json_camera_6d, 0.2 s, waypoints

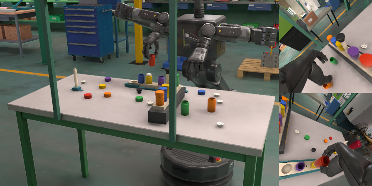R 69 -209 1890, 2 94 34, -84 20 -50, 31, tips 14 22 124, 24 68 125, 6 69 125, -10 43 56, -22 41 51. L 256 -79 1576, 3 94 34, 55 -30 78, 51, tips 15 -14 124, 24 -80 126, 7 -80 125, -10 -40 66, -22 -39 60. Base. Camera 632, -3 -94 -34
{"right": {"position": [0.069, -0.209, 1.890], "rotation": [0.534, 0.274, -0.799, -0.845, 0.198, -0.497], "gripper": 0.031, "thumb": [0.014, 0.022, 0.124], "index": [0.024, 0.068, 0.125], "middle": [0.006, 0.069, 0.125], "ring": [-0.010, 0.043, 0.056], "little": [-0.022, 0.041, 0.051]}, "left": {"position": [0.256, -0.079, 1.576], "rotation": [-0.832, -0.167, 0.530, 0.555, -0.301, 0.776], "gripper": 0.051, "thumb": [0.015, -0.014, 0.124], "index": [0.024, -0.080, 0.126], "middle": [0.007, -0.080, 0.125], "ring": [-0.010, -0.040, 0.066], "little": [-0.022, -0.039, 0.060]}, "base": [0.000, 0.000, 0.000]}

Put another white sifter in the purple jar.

{"right": {"position": [0.108, -0.204, 1.869], "rotation": [0.613, 0.248, -0.750, -0.790, 0.229, -0.569], "gripper": 0.016, "thumb": [0.015, 0.040, 0.120], "index": [0.023, 0.061, 0.123], "middle": [0.006, 0.059, 0.122], "ring": [-0.011, 0.042, 0.056], "little": [-0.021, 0.041, 0.052]}, "left": {"position": [0.278, -0.055, 1.531], "rotation": [-0.832, -0.163, 0.530, 0.553, -0.297, 0.778], "gripper": 0.051, "thumb": [0.015, -0.014, 0.124], "index": [0.024, -0.080, 0.126], "middle": [0.007, -0.080, 0.125], "ring": [-0.010, -0.040, 0.066], "little": [-0.021, -0.039, 0.059]}, "base": [0.000, 0.000, 0.000]}
